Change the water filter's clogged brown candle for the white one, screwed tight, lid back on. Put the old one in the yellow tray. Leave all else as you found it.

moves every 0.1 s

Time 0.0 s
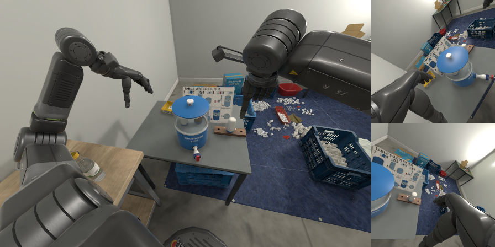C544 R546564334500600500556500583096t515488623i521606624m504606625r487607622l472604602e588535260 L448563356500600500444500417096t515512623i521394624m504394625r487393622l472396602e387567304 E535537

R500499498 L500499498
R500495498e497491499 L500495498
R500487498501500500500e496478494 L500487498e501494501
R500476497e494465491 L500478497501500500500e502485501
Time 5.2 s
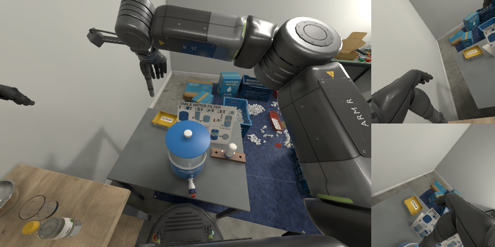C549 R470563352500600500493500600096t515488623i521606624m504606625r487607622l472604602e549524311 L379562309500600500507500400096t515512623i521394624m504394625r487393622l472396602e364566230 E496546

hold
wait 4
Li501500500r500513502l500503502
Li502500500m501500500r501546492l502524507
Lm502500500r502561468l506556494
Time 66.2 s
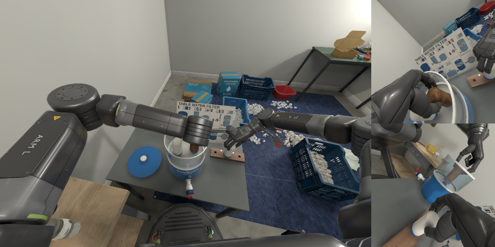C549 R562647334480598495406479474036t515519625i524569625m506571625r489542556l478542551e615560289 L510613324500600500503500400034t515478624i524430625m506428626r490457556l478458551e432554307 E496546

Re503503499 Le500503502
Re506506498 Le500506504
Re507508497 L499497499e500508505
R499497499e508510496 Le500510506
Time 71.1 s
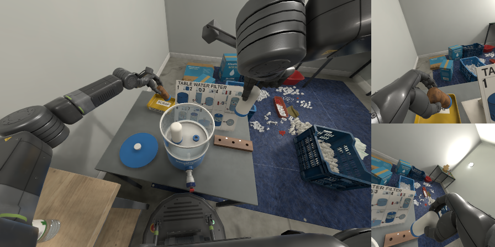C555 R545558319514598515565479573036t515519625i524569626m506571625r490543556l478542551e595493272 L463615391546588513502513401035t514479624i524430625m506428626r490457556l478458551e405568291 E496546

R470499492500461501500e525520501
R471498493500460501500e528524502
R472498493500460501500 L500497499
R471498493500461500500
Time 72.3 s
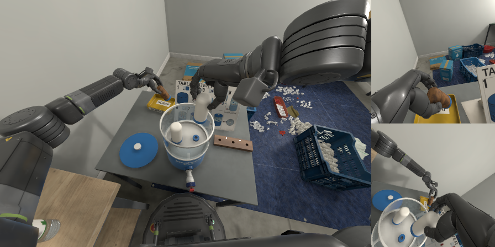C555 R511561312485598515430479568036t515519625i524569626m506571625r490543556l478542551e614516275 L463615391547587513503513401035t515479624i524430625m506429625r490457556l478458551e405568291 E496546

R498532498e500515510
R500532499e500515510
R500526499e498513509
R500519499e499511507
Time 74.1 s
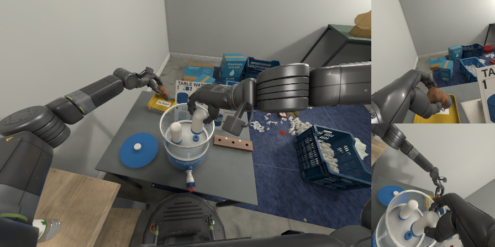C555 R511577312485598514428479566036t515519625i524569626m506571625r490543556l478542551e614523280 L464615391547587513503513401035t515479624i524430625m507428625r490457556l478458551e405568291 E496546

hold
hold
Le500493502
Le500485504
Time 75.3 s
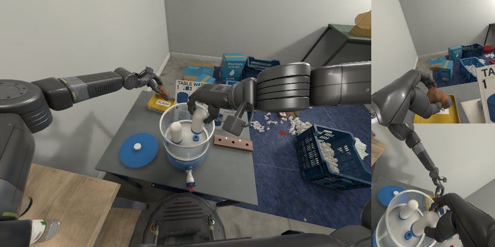C555 R511576312485598514428479566036t515519625i524569626m506571625r490543556l478542551e614523279 L464614391547587513503514401035t515479624i524430625m507428625r490457556l478458551e407551294 E496546

hold
R500498498
hold
hold
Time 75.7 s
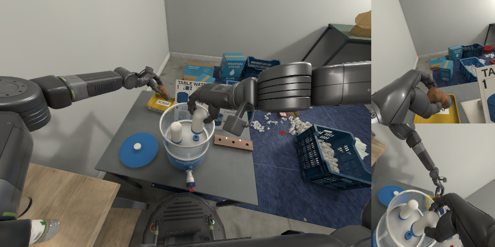C555 R511576312485598514428479566036t515519625i524569626m506571625r490543556l478542551e614523279 L464614391547587513502514401035t515479624i524430625m507428625r490457556l478458551e407550294 E496546

R501503499 L499503498
R501509499 L499510499
R501519499 L499518499
R501524499 L499522499
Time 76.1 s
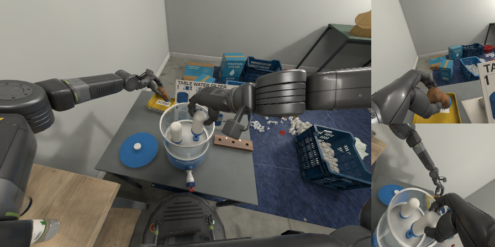C555 R511580312485598514428479566036t515519625i524569626m506571625r490543556l478542551e614525280 L463618391547587513503513401035t515479624i524430625m507428625r490457556l478458551e408553295 E496546

R501522499 L499523498501500500500
R500514499 L497520499
R499506498 L493514499
L487510499
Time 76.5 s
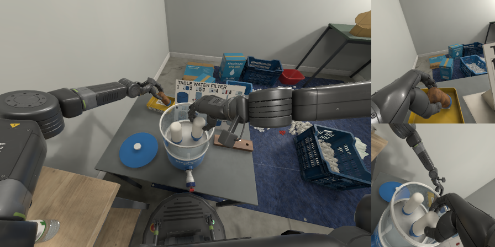C555 R511587312485598514428479566036t515519625i524569626m506571625r490543556l478542551e614530282 L462627391547587514502514401035t515479624i524430625m507428625r490457556l478458551e409559294 E496546

L483509499
L481511499
R500499500 L482513499
Rt502518496 L483515500
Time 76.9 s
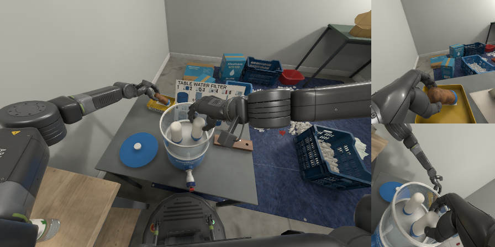C555 R511587312485598514428479566036t515519625i524569626m506571625r490543556l478542551e614530283 L455630392547587514503515401035t516479624i524430625m507428625r490457556l478458551e406566293 E496546

L487518500
L491520501
L495521501
L498519501
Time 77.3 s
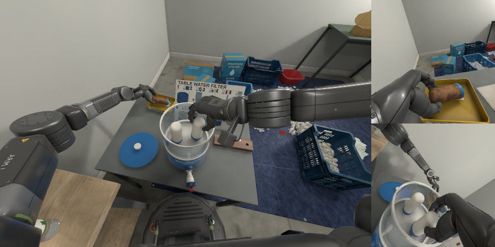C555 R511588312485598514428479566036t515519625i524569626m506571625r490543556l478542551e614530283 L451637393547587514503514401035t516479624i524430625m507428625r490457556l478458551e408573291 E496546

L499517501
L500513501
L500508500
hold
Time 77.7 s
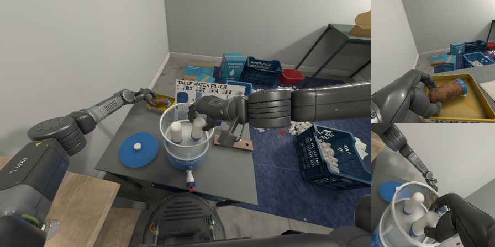C555 R511587312485598514428479566036t515519625i524569626m506571625r490543556l478542551e614530283 L450642394547587514503514401035t516479624i524430625m507428625r490457556l478458551e411579291 E496546

hold
hold
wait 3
R500499500
hold
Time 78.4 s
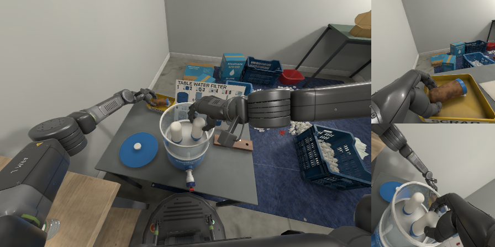C555 R511588312485598514428479566036t515519625i524569626m506571625r490543556l478542551e614530283 L450642394547587514503515401035t516479624i524430625m507428625r490457556l478458551e411579291 E496546

hold
hold
R500500500e499497500 L501502499t500486497i499506499m499508498
R500503500 Lt500495500i500502500m500503500
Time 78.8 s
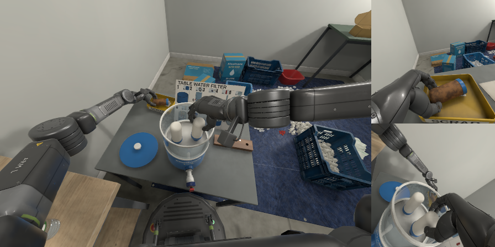C555 R511588312485598514428479566036t516519625i524569626m506571625r490543556l478542551e614530283 L450642394547587514503515401035t516479624i524430625m507428625r490457556l478458551e412579291 E496546

R500504500t500518496i500493498 Lt500501500i500499500m500499500
R500505499 L501502498500501501500t500501500m500498500
R500505499 L501502498t500501500i500498500m500498500
R500504498 L500501498500501500500t500502500i500498500m500498500
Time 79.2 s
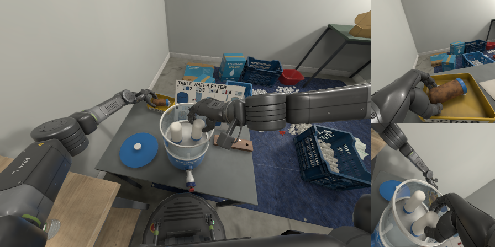C555 R511591312485598514428479566036t515519625i525569625m506571625r490543556l478542551e614531283 L451643394547587513502514401040t516482625i524428625m507426626r490457556l478458551e412579291 E496546

Lt500505500i500494500m500495500r500501501l500501501
R500499499 Lt499507499i500491500m500493499r500501502
Lt499505499i500494500r500502506l501502505
Lt498505500m499497500r500501504l500501504
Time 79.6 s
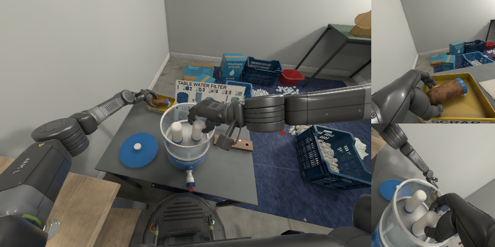C555 R511591312485598514428479566036t515520625i525570625m506571625r490543556l478542551e614532284 L450643394547587513501514401051t516486624i524420625m507420625r490458558l478459552e412580291 E496546

Lr500502507l501501506
Rt501521495i498491498m499488496 L500498499r500501505
R499499498t502528492i498488497m499485494 L499493498l501501504
R499499498500502500500t502529492i498487497 L497486498r500500502l500500502
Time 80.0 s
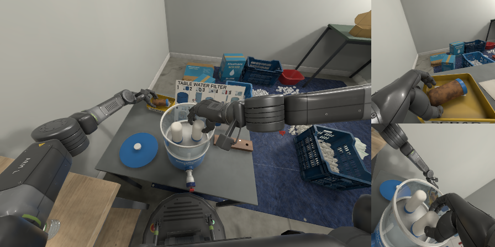C555 R511592312485598514428479566035t515520624i525569625m505571625r490543556l478542551e614532284 L450643394547587513501514401054t515488625i524420625m506419626r490460565l479461558e412579291 E496546

R498499498500510500500t502530491i498486497m500483494 L494475497500500500500t499501500l500500501e485480500
R497499498500520500500 L493467496t500499500e481473500
R496499499500532500500t503530491 L495461494500502501500t500498500
R496499499500541500500 L499460492500504502500
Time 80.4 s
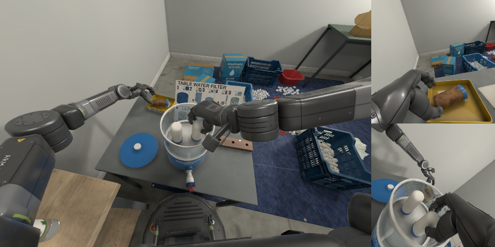C555 R511592312489598517446480582034t514520624i525568626m505571625r490543556l478542551e607531290 L448632393547588513501514401054t514489625i524420625m506419626r490460566l479461559e404570290 E496546

R496499499501550500500e425489545 L505455488500507505500
R496499499501555500500e413487541 L511451483500509508500
R496499499501557500500 L515447480501511509500
R497499499501558500500e409459508 L517448479501511509500e490461496
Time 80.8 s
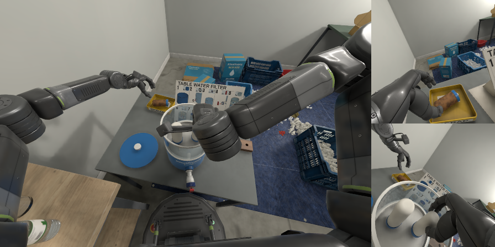C554 R511592313502598520512480597034t513520624i525568626m505571626r490543556l478542551e577528305 L452614387540591509488515402053t515488625i524420625m506419626r490460566l479461559e398555289 E496546

R497499500500558499500t507530491e414442490 L518447479501512509500e494463496
R499498500501559499500e425449482 L518447479502512509500e496465496
R499498501501560500500e443480488 L517448477503513509500
R499498502501560500500 L518451475503513509500
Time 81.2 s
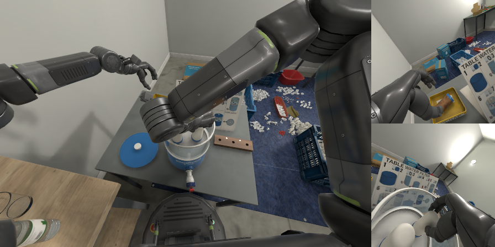C555 R511592313516598513577479560034t515521624i525569626m505572626r490543556l478542551e550511301 L458594379529595506471515405053t515487625i524420625m506419626r490460566l479461559e396541287 E496546

R500498502500559500500i497485496m500482493 L517454469505515507500
R501499501499558500500e488517507 L515461461506517506500
R501498501500558500500 L512471453507519504500
R502498501500558500500 L509480447508520502500
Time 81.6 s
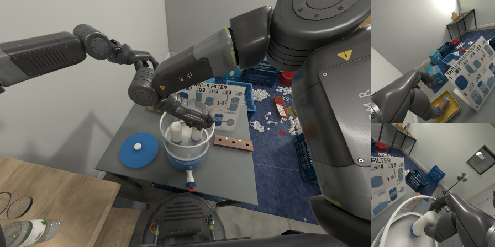C555 R511592313521598499598479497034t516521624i525569626m505571625r490543556l478542551e543516303 L463580367522597508453518414053t515487625i524420625m506419626r490460566l479461559e390534280 E496546

R502498500500558500500 L507488443509521499500e471507472
R503498500500558501500 L505491442509522498500e471511470
R503498500500558500500 L505493442508522497500e473515470
R503498499500558500500t501529491i497485495 L505493442507521496500e476518471
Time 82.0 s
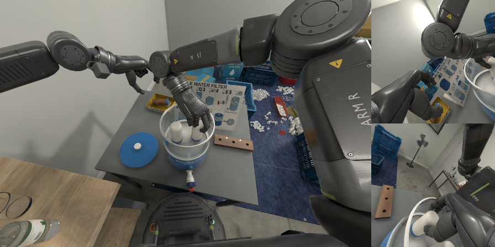C555 R512591313512598484559480422034t517520624i525569626m505571625r490543556l478542551e551521306 L466574342526596514428529436053t515487625i524420625m506419626r490460566l479461559e379537268 E496546

R503498499500557500500e548512503 L505493443507521495500e478517470
R503498498500556501500 L504494443507521495500
R503498498499549501500 L504494449506519495500
R502498498499539500500 L503495457505516495500
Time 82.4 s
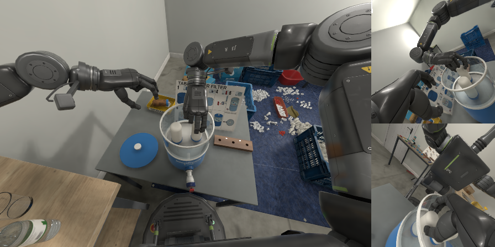C554 R512592313498598480490480403034t517520624i525569626m505570625r490543556l478542551e570525306 L467572321535592515416538461053t515487625i524420625m506419626r490460566l479461559e370544257 E496546

R501498499499523500500 L502497470503511496500
R501498499500510500500t500530491m500484494 L502498481501507497500
L501499491500503499500
L501499496
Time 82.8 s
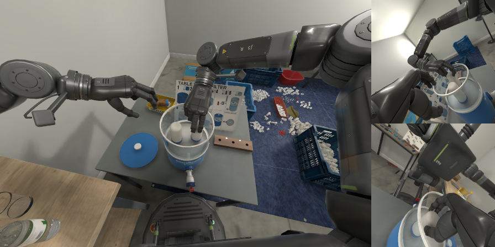C554 R512592313494598481470480407034t516520624i525569625m505570625r490543556l478542551e577524304 L468572313540590514414543472053t515487625i524420625m506419626r490460566l479461559e368547252 E496546

hold
hold
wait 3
L501500500
hold
